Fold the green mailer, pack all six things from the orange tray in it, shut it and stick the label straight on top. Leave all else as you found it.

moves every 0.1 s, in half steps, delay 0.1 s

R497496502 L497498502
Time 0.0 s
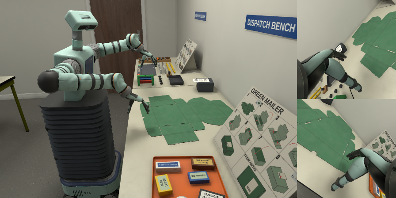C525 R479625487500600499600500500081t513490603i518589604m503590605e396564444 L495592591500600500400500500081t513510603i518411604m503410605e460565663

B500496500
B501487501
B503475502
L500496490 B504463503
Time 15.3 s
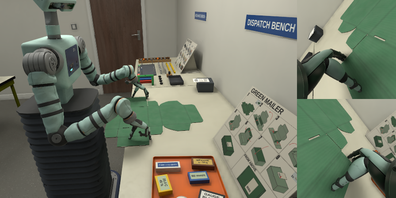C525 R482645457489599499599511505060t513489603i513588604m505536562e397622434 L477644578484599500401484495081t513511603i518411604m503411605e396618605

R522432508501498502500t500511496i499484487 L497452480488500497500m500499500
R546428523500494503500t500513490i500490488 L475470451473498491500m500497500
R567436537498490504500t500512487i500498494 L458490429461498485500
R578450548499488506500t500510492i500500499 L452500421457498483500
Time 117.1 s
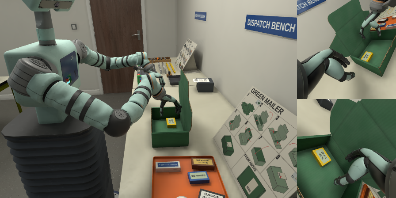C525 R518620467501600500595499531065t513501605i517577605m504580605e468586394 L506608523501597474408511538025t513480604i517442606m503442605e425583585

R472498382500452503500
R472502382498450501500
R474506381500446503500
R481516381500438503500
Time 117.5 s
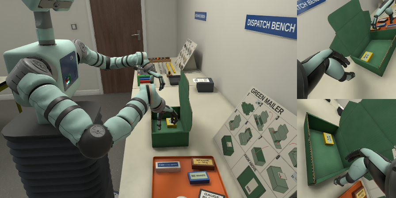C525 R512621441501600499578500563064t513501605i517577605m503578605e458582365 L506609524501597474408511538025t513480604i517442606m503442605e425583585

R488526383501428502500
R494534388501422502500
R499538400500420500500
R502534420503430500500
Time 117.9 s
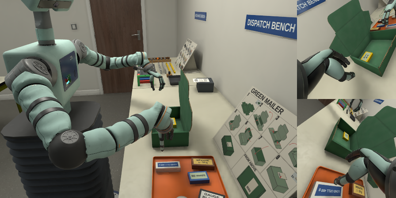C525 R510627417500600499533501594064t513501605i517577605m503578605e448576350 L506608523501597474408511538025t513480604i517442606m503442605e425583585

R500526442501448502500
R498514468500470500500
hold
hold
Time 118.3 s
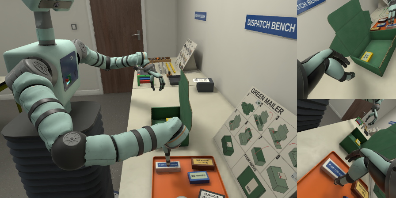C525 R511632406500600501500499600064t513501605i517577605m503578605e448578351 L506609523501597474408511538025t513480604i517442606m503442605e425583585

hold
R499516498t500502500i500497500m500497500
R499534498t500504500i500494500m500495500
R497538500t500504500m500495500
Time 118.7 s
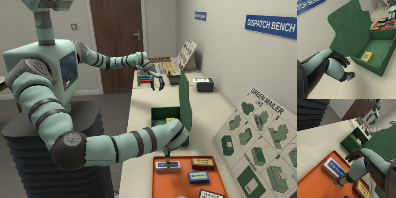C525 R511635406500600500500500600062t513502605i517576605m503577605e448579352 L506609523501597474408511538025t513480604i517442606m503442605e425583585

R497536500t500504500i500495500m500495500
R497532500t500504500m500496500
R497528500t500501500m500499500
R497516500t500508500i500495500m500498500
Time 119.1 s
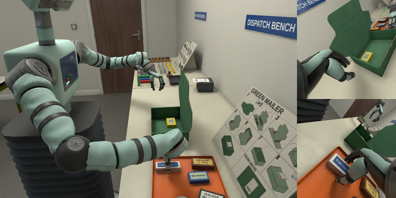C525 R511643406500600501501499600052t513506605i517570605m503571605e448583354 L506609523501597474408511538025t513480604i517442606m503442605e425583585

Rt500501500i500499500m500499500
Rt500508500i500495500m500497500
Rt500499500i501502500m500499500
Rt500502500i501497500m500498500
Rt500504500i500495500m500495500
Rt500504500i500495500
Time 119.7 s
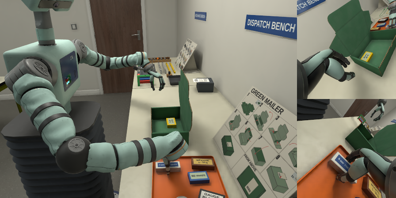C525 R510645406500600500500500600045t513511605i518567605m503569605e448584355 L506609523501597474408511538025t513480604i517442606m503442605e425583585

R500498500t500504500i500495500m500495500
Rt500504500i500495500m500495500
Rt500504500i500495500m500495500
Rt500499500i500501500m500495500
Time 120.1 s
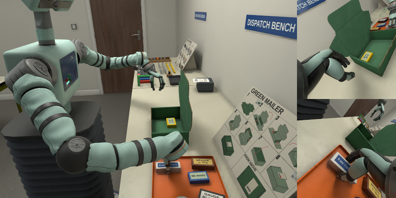C525 R511645406500600500501500600035t513515605i518562605m503563605e448584355 L506609523501597474408511538025t513480604i517442606m503442605e425583585

Rt500501500i500499500m501500500
Rt500509498i500495499m500499499
Rt501517497i499489498m500497499
Rt502521495i499487497m500494498
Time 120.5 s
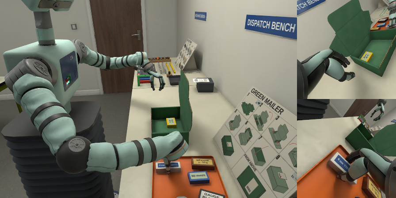C525 R511645406500600500501500600033t513516605i518560605m504561605e448584355 L506609523501597474408511538025t513480604i517442606m503442605e425583585

hold
R497496500t502520495i500486496m500493498
hold
hold
